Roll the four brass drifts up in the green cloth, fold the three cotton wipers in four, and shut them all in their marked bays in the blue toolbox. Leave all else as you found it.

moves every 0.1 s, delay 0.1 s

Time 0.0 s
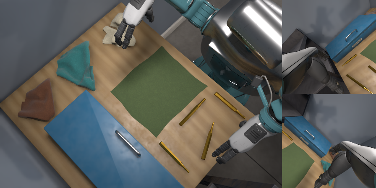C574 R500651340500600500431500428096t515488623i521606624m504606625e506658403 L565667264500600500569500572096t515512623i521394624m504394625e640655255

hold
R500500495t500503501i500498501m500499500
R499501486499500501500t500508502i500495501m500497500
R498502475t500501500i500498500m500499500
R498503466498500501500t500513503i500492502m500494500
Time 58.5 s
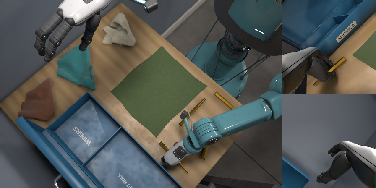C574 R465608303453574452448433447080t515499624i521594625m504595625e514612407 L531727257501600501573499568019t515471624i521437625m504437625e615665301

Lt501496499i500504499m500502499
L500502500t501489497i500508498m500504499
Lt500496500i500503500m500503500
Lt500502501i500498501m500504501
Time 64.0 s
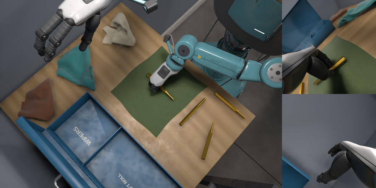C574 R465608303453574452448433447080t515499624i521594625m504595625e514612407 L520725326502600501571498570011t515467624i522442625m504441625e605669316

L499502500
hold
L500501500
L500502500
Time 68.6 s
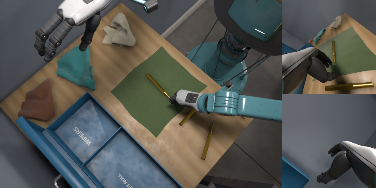C574 R465608303454574452448433447080t515499624i521594625m504595625e514612407 L545717302501600500591499458029t515475624i521432625m504431625e636662285

L512502488500517500500
L512506490500516500500
L511512491500514500500
L508516493500511499500
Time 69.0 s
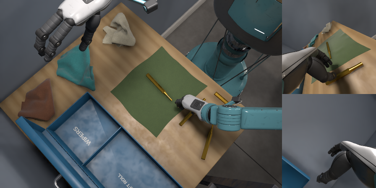C574 R465608303454574452448433447080t515499624i521594625m504595625e514612407 L550719297501600500578499437029t515475624i521432625m504431625e637664286

L506514495500508499500
L504509497500505500500
L502504499
hold
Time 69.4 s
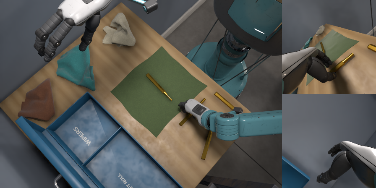C574 R465608303453574452448433447080t515499624i521594625m504595625e514612407 L552724296501600500571499429029t515475624i521432625m504431625e636666287

hold
L500502502499500500500
L501504503498500499500
L501504502
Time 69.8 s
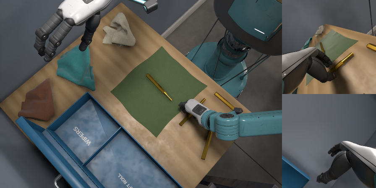C574 R465608303453574452448433447080t515499624i521594625m504595625e514612407 L552725296501600499571498429029t515475624i521432625m504431625e636667287

L500503501
L500504500
L500504500
hold
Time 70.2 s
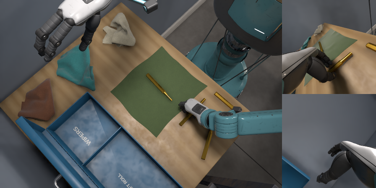C574 R465608303453574452448433447080t515499624i521594625m504595625e514612407 L552726296502600498571497430029t515475624i521432625m504431625e636667287

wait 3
L500501500
hold
L500501500
Lt500495500i500505500m500505500
hold
Li500505500m500505500
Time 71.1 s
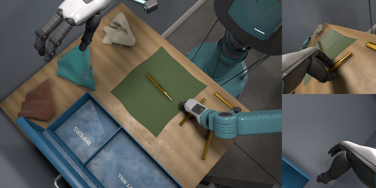C574 R465608303453574452448433447080t515499624i521594625m504595625e514612407 L552727296502600498571497430025t515473624i521433626m504433625e636667287

Lt500496500i500505500m500504500
Lt500499500i500502500m500501500
Lt501494498i500505498m500502499
Lt501487496i499509497m500505498
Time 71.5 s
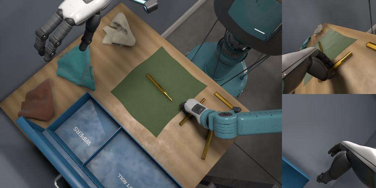C574 R465608303453574452448433447080t515499624i521594625m504595625e514612407 L552727296502600498571497430017t515469624i521438626m504438625e636667288

Lt501483495i499512496m500506498
L500501500
hold
Lm500505498
Lt501488496i500509497m500504498
L500502500t501486495i500510497m500505498
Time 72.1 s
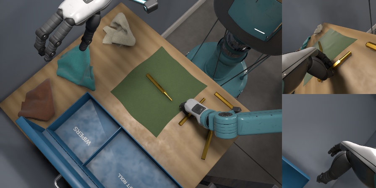C574 R465608303453574452448433447080t515499624i521594625m504595625e514612407 L552727296502600498571497430011t515466623i521440625m504440625e636667288

hold
hold
L500501500
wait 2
L500500500
L500499500
L500498500
L500495500
L500493500
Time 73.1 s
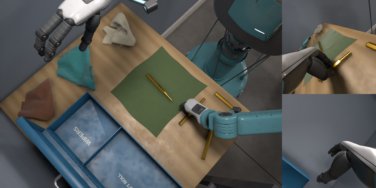C574 R465609303454574452448433447080t515499624i521594625m504595625e514612407 L553727296502600498571497430011t515466623i521440625m504439625e636667287

L500491500
L500490500
L500489500
L499490502500497500500
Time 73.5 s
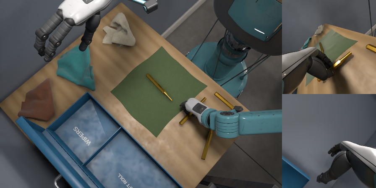C574 R465608303453574452448433447080t515499624i521594625m504595625e514612407 L553723296502600498571497430011t515466623i521440625m504439625e636666286

L497491505500493501500
L496490509500488501500
L495488512501485500500
L494489513501484500500
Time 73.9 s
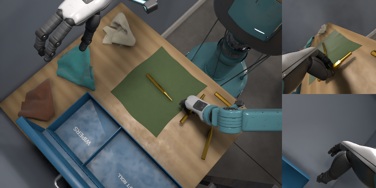C574 R465608303454574452448433447080t515499624i521594625m504595625e514612407 L551719299502600498579498439011t515466623i521440625m504439625e639664285

L493493512501484501500
L493497512500484501500
L493499512500483500500e499495499
L493499511500483500500e498495499
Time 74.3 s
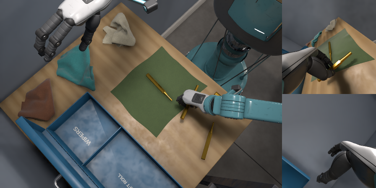C574 R465608303454574452448433447080t515499624i521594625m504595625e514612407 L548717304501600499592498460011t515466623i521440625m504439625e639663284

L494500511500484500500
L494500511501484500500
L494499511501483500500
L494500511500483500500
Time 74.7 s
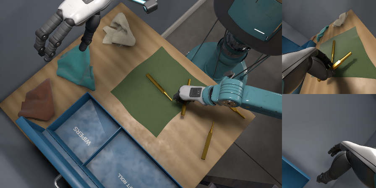C574 R465608303454574452448433447080t515499624i521594625m504595625e514612407 L546716309502600500599498483011t515466623i521440625m504439625e638663285

L493500510500483500500
L493500510500484500500
L493500510500484500500
L492500511500483501500
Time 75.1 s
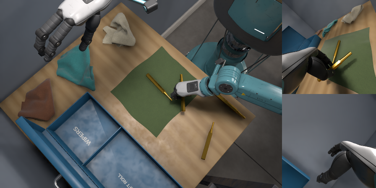C574 R465608303453574452448433447080t515499624i521594625m504595625e514612407 L543717313502600500600498507011t515466623i521440625m504439625e633665288

L492500511500483501500
L492500511500483500500
L491501511500484500500e482502512
L491501511500484500500
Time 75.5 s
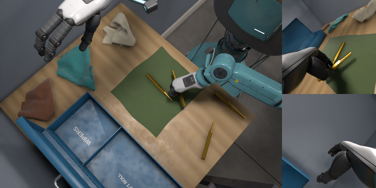C574 R465608303453574452448433447080t515499624i521594625m504595625e514612407 L539717318501600501595499532011t515466623i521440625m504439625e627668292

L490501511500484500500
L489501512500483500500
L489502513500484500500
L488506512500486500500
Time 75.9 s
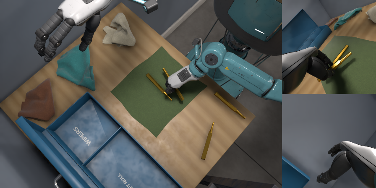C574 R465609303453574452448433447080t515499624i521594625m504595625e514612407 L535718323501600501584499554011t515466623i521440625m504439625e618669300

L488511510499487500500
L490512508499490500500
L493512506500494500500
L497510503
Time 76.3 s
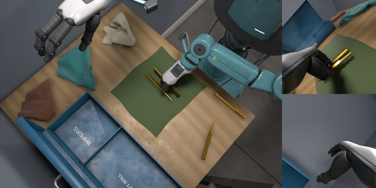C574 R465609303454574452448433447080t515499624i521594625m504595625e514612407 L530722327501600501574499567011t515466623i521440625m504439625e613672307

L499508501
L500506500
L500505500
L500503500
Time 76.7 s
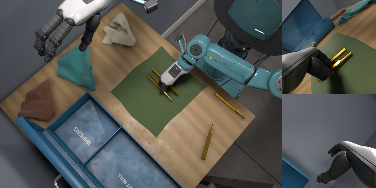C574 R465608303453574452448433447080t515499624i521594625m504595625e514612407 L530725327501600501573499568011t515466623i521440625m504440625e613673308

L500504500
hold
hold
hold
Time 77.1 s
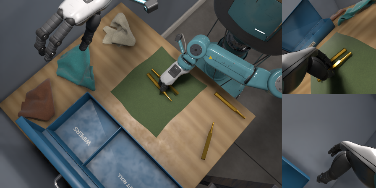C574 R465608303453574452448433447080t515499624i521594625m504595625e514612407 L530726327500600501573500568011t515466623i521440625m504440624e613674309

hold
hold
hold
hold
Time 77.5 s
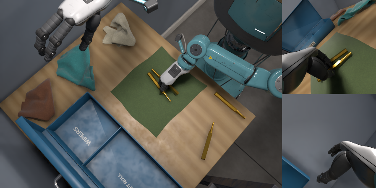C574 R465608303453574452448433447080t515499624i521594625m504595625e514612407 L530726327500600501573500568011t515466623i521441625m504440624e613674309

hold
hold
hold
hold
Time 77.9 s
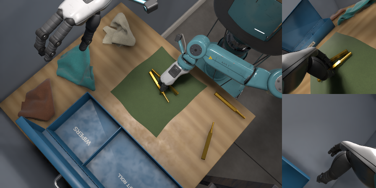C574 R465609303454574452448433447080t515499624i521594625m504595625e514612407 L530727327501600501573499568011t515466623i521440625m504440625e613674309

hold
Lt501488497i499509497m501504499
L501500501t500496499i500503499m500501500
Lt500501500i500499500m500499500
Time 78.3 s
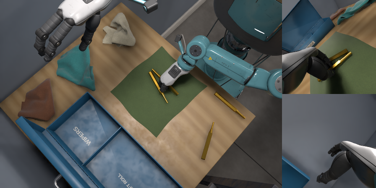C574 R465608303453574452448433447080t515499624i521594625m504595625e514612407 L530727327501600501573499568011t515466624i521440625m504440625e613674309

L502499501
L501498501t500502500i500498500m500498500
L501496501t500499500i500501500m500501500
L500492501t500502500i500498500m500498500e498493498
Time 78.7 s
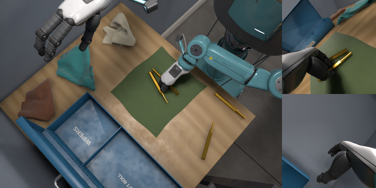C574 R465608303453574452448433447080t515499624i521594625m504595625e514612407 L530726328501600501573499568015t515468624i521438625m504438625e613674308

L501489500t500502500i500497500m500497500
L506488497500499499500t500505500i500495500m500495500
L514487495t500503500i500497500m500497500
L524486491t500505500i500495500m500496500
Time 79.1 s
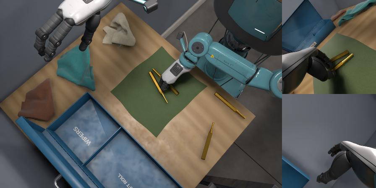C574 R465609303454574452448433447080t515499624i521594625m504595625e514612407 L532721327501600501573498569021t515471624i521435625m504435625e614671305

L532487488
L537492487501499499500
L540498487e530501477
L540500487500499499500e532500478
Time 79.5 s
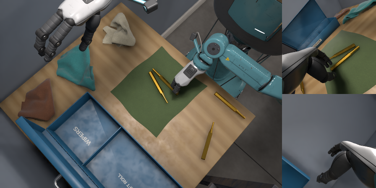C574 R465608303454574452448433447080t515499624i521594625m504595625e514612407 L546717322501600502572498569028t515474624i521431625m504432625e626672295

L541500487e533500480
L541501488e535501482
L541501488e536500484
L540501487e537498486
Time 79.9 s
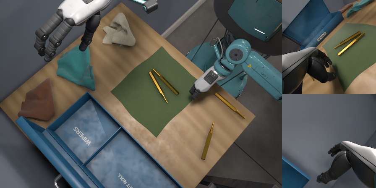C574 R465608303454574452448433447080t515499624i521594625m504595625e514612407 L563717317502600502572498570029t515475624i521431625m504431625e641672287

L540501487500499499500e539497487
L540501487e540496489
L538503486e541495491
L532509487e537497495
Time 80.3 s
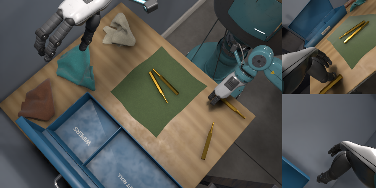C574 R465608303454574452448433447080t515499624i521594625m504595625e514612407 L580717311502600502571498570029t515475624i521431625m504431625e658670282

L524514490e530499498
L516515494
L509513496
L504508498
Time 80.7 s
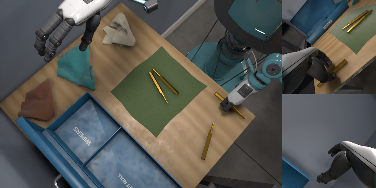C574 R465608303454574452448433447080t515499624i521594625m504595625e514612407 L590723307502600502571497570029t515475624i521431625m504431625e667670282

hold
hold
hold
L498502499500500501500
L498504498500501502500
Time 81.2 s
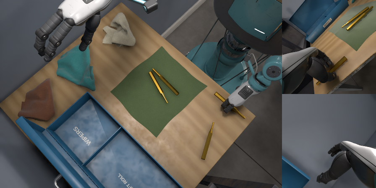C574 R465608303453574452448433447080t515499624i521594625m504595625e514612407 L590724307502600502571497570029t515475624i521431625m504431625e668671282

L499504498
L500503499
L500504500
L500504500
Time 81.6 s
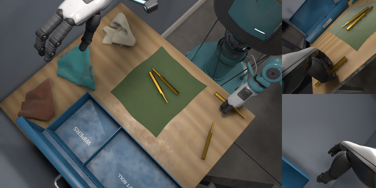C574 R465608303453574452448433447080t515499624i521594625m504595625e514612407 L590726306501600502572498570029t515475624i521431625m504431625e669671283

hold
hold
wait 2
L500501500
hold
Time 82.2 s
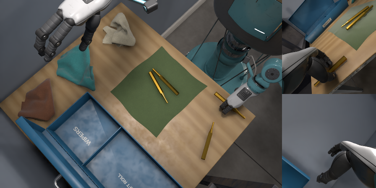C574 R465608303453574452448433447080t515499624i521594625m504595625e514612407 L590727306501600502572498570029t515475624i521431625m504431625e669671283

hold
Lt500496500i500504500m500505500
hold
Li500504500
Lt500497500i500504500m500504500
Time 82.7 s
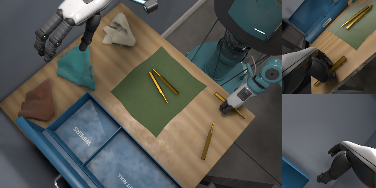C574 R465608303453574452448433447080t515499624i521594625m504595625e514612407 L590727306501600502572498570022t515472624i521434625m504435625e669672283

Li500504500
Lt500497500
Lt500501500i500499500m501500500
Lt501496499i500502499m500501499
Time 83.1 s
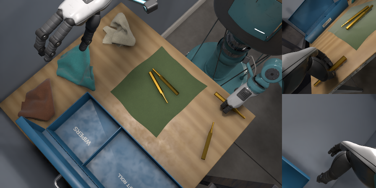C574 R465608303453574452448433447080t515499624i521594625m504595625e514612407 L590727306501600502572498570016t515469624i521438625m504439625e669672283

L500501500t501491498i500506498m500503499
Lt502483495i500511497m500506498
hold
L500501500i499510497m500506498
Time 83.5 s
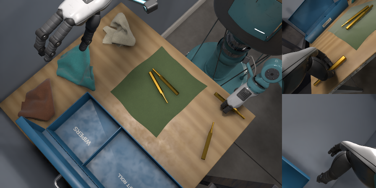C574 R465608303453574452448433447080t515499624i521594625m504595625e514612407 L590727306501600502572498570011t516466623i521440625m504440625e669672283

hold
Lt501487496
Lt501486495
hold
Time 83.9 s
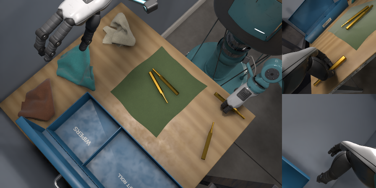C574 R465608303453574452448433447080t515499624i521594625m504595625e514612407 L590727306501600502572498570011t515466623i521441625m504441625e669672283

hold
hold
L500502500
hold
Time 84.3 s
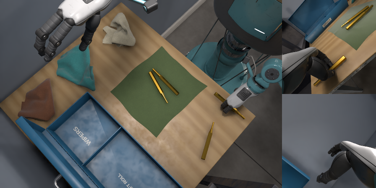C574 R465608303453574452448433447080t515499624i521594625m504595625e514612407 L590727306501600502572498570011t515466623i521441625m504441625e669672283

hold
L500500500
L500499500
L500498500
L500496500
L500493500
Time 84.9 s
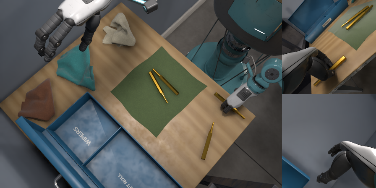C574 R465609303454574452448433447080t515499624i521594625m504595625e514612407 L590726306501600502572498570011t515466623i521440625m504441625e669671283

L500491500
L500490500
L499489501
L493489503
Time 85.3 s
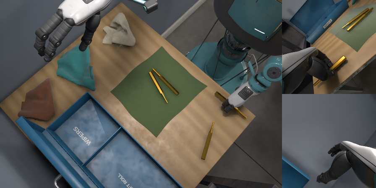C574 R465608303453574452448433447080t515499624i521594625m504595625e514612407 L590723306501600502572498570011t515466623i521440625m504441625e669670282

L484489507
L475490512499500499500
L468492517
L464494520e454504509
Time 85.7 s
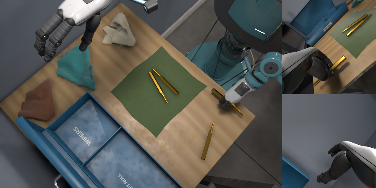C574 R465608303453574452448433447080t515499624i521594625m504595625e514612407 L582719310502600501572498570011t515466623i521440625m504441625e656672284

L464497521e455503511
L464500522e458504514
L464501522e460505517
L464500522e462504520
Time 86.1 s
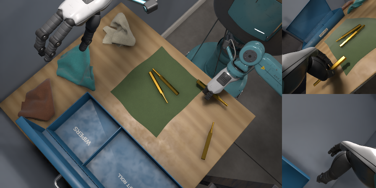C574 R465609303453574452448433447080t515499624i521594625m504595625e514612407 L567718319502600501572498570011t515466623i521440625m504441625e637673290

L465500523e464502521
L466500523e466501522
L466501523e467500524
L465501522e469499525
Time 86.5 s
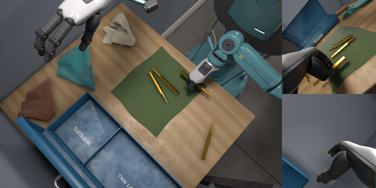C574 R465609303453574452448433447080t515499624i521594625m504595625e514612407 L552718329502600501572498570011t515466623i521440625m504441625e622674299

L465502521e471498526
L470507519e477500524
L477512515
L485514510
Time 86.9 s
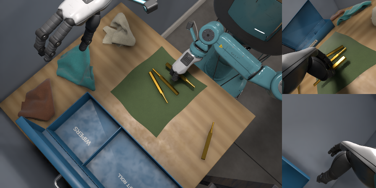C574 R465609303453574452448433447080t515499624i521594625m504595625e514612407 L538721338502600501572498570011t515466623i521440625m504441625e612674310

L491512505
L495509502
L498507500
L499505499
